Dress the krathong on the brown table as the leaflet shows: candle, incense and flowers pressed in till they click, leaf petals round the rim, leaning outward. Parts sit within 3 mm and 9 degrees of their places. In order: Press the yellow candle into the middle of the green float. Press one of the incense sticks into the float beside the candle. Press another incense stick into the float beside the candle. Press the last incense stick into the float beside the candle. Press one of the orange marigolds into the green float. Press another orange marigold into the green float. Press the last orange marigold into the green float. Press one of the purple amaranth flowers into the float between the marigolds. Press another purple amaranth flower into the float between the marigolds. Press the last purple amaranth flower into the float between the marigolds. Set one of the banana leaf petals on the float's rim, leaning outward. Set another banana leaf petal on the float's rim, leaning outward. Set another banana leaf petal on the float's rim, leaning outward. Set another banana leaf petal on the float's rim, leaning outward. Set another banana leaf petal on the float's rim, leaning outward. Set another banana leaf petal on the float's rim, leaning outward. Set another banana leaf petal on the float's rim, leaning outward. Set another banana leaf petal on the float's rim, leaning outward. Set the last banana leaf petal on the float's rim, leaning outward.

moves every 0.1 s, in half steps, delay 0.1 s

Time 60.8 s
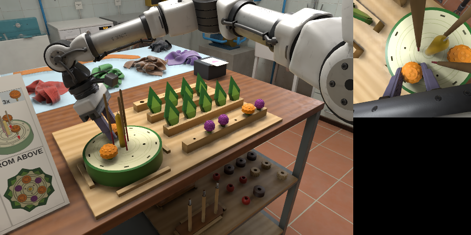C530 R459593390539592501500501400039e523517402

R500506500500500500513
hold
hold
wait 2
R496488501
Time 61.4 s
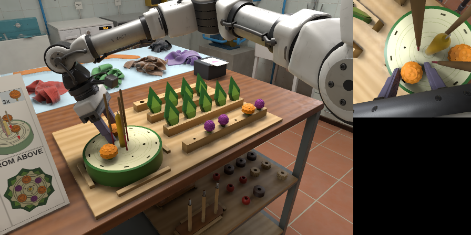C530 R458594390539592501500501400052e523517402

R488468501
R485450503500506500500
R492442510500518500500
R518446519498534501500
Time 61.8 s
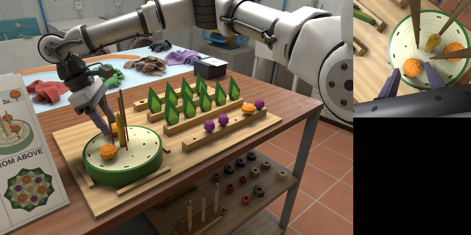C530 R456587391539592500497501400052e522514401

R550456534498546501500
R578466544500552500500
R591476545500556500500
R597482543500556500500
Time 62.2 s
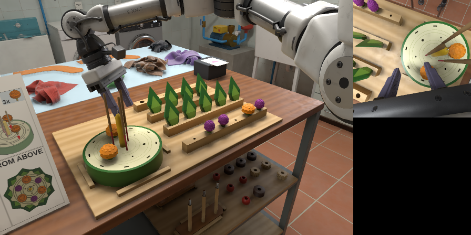C530 R468578398536592487464501407052e533509405

R600488541500556500500
R602490540499556498500
R602492537499556498500
R602496537500554500500
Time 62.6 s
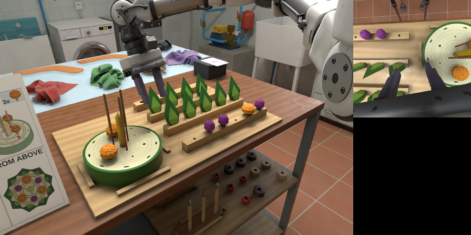C530 R488575407527593474430501429052e558505410

R602498537500554500500
R602498537500554500500
R604498536500554500500
R606500535499552498500
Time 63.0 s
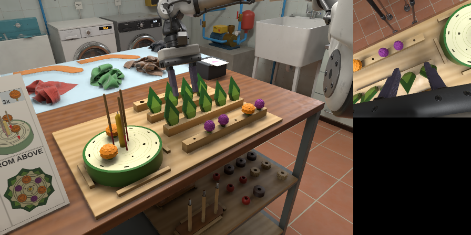C530 R510575414515593466408500461052e582502407

R607502537499552498500
R607506537500550500500
R608510536500550500500
R609514533500548500500
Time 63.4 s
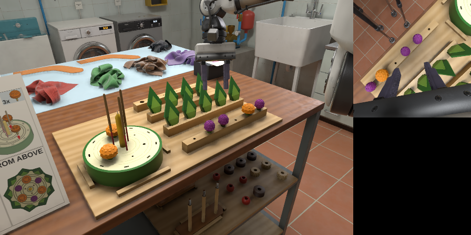C530 R532576421501593463400500498052e604500399

R609520533500548500500
R597526529500542500500
R578534522500536500500
R550540510500526500500
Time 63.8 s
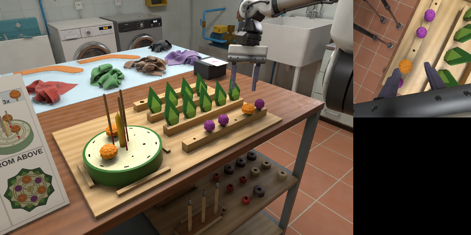C530 R553580428489593464405500530052e620501388

R521540498500516500500
R504532492
R498516494501502497500
R499504498
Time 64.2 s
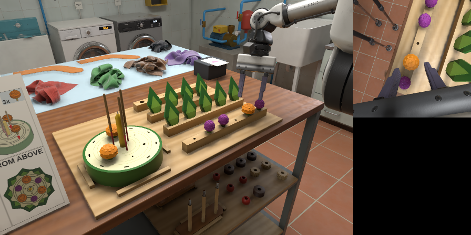C530 R557587427485593465408500539052e625504385

hold
hold
R498508494
R498516489
R495528486
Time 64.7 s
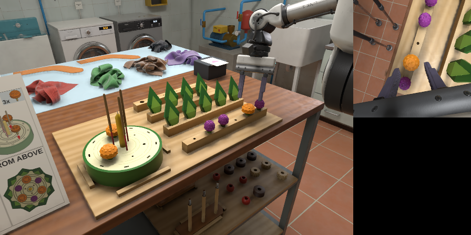C530 R557588427486593465408501540052e624504386

R496534486
R494534487
R496528491
R498518494
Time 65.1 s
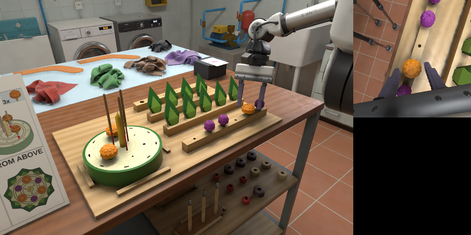C530 R556594424486593465408501540052e625507386

R498510497
R499506498
hold
hold
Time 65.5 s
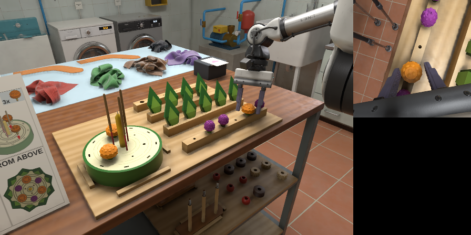C530 R555597423486593465408501540052e625508386

hold
R500498500500500500460
R500498500500500500460
R500500500500500500460
R500500500500500500460
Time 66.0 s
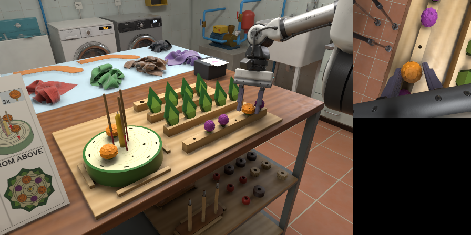C530 R555597423486593465408501540039e625508386

R500500500500500500490
R500500500500500500490
R500488500500500500490
R500466500
R494444494
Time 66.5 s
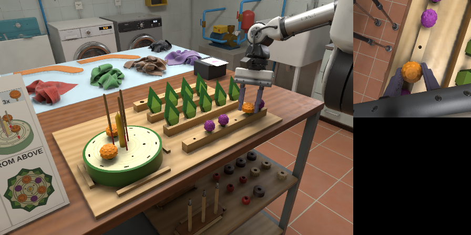C530 R555595423486593465408501540039e625507386

R481434489
R457436476498502501500e500482493
R427444460498504501500e493500507
R404458447501504502500
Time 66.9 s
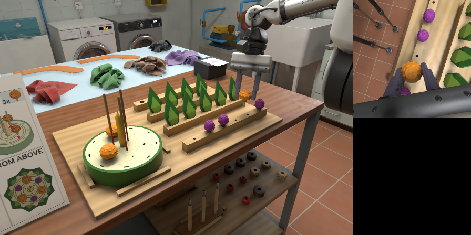C530 R549583420485593466409500541039e625501384

R392468440501504502500e464494529
R388476438498506501500e464512536
R388480438498506501500e453508541
R387484439499506503500e439492541
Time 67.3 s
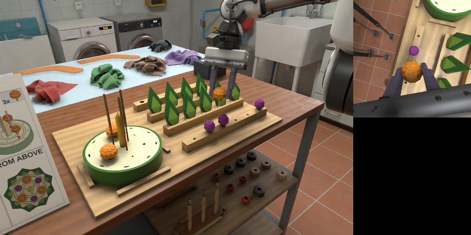C530 R527576407484593467410500544039e619502390

R385486437e429482541
R387488436501504502500e423494543
R388492438501506502500e418514546
R387498439e412518545
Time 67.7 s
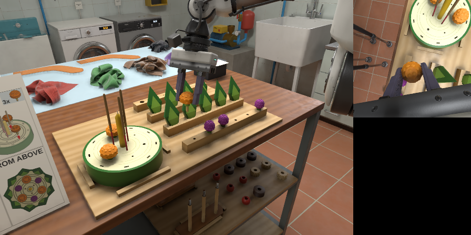C530 R504573394482593468412499547039e604499398

R388504438498506501500e400506538
R401518446e404500529
R424534459501504502500e422508521
R454546475
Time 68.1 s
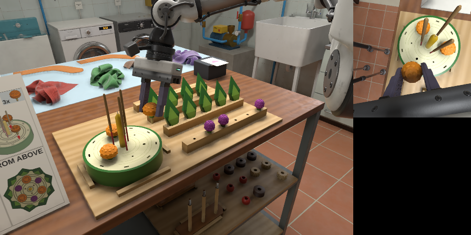C530 R482576382481593468413500550039e584501407

R481550489501502502500
R494538499
R500518500
hold
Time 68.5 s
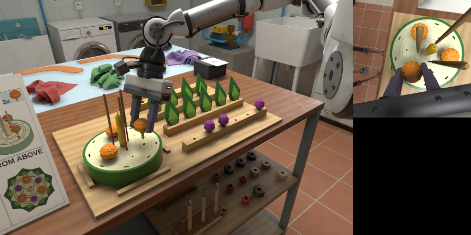C530 R478584380480593468414498551039e577505409

R501500502
hold
R500504500499500498500
R502512499498500497500
R502516499
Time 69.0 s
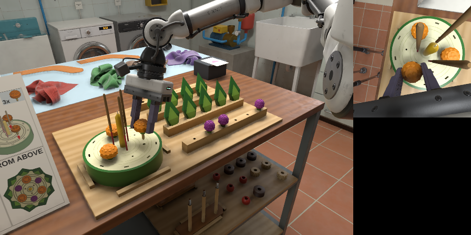C530 R478584380480593468414499551039e577505409

R500518500
R500518500
R500518500
R498518501
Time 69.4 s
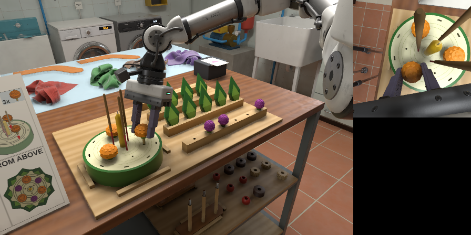C530 R479588380481593468414500551039e575507410

R499522503
R501520502
R501518502
R501512502
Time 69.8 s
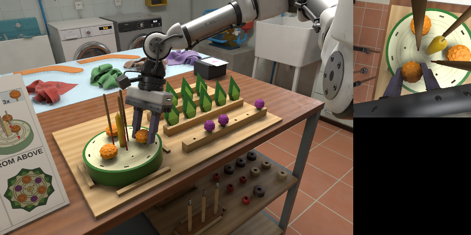C530 R478592380481593467414500551039e575509410

hold
hold
R499508503502500499514
R499508503502500499508
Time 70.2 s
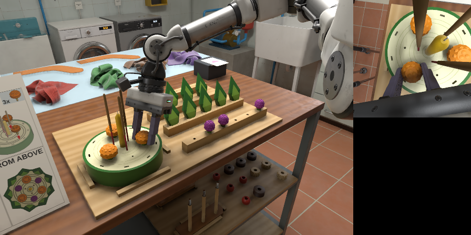C530 R478593380481593467414500551039e574509410

hold
hold
R504488502
R508466509
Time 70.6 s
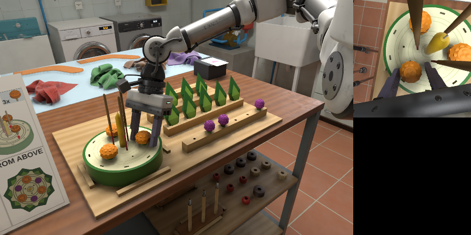C530 R478594380482593468414500551047e574509410

R519446521498498501500
R534432533498492501500
R557434546500486500500
R583450555500480500500
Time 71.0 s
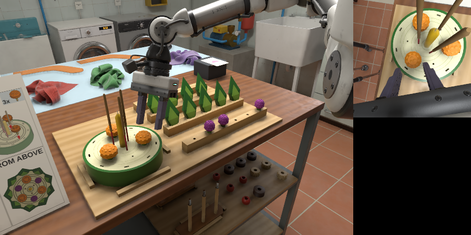C530 R484582385482593467412500548047e580505409

R602470559500474500500e588508477
R612484559499472498500e583516476
R613496557499472498500
R611506553500474500500
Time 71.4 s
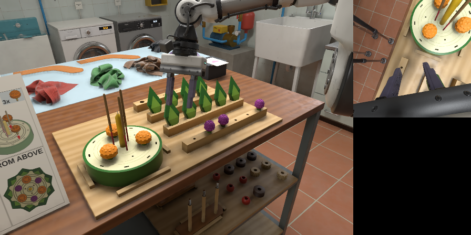C530 R505576397488593464405500531047e597505404

R596520542500476500500
R571538522499482498500
R541548504501488497500
R518550490502492499500
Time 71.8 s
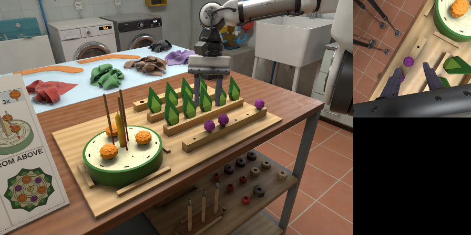C530 R522581404494592462401500517047e610509399

R505538489
R500518493
R499504498
hold
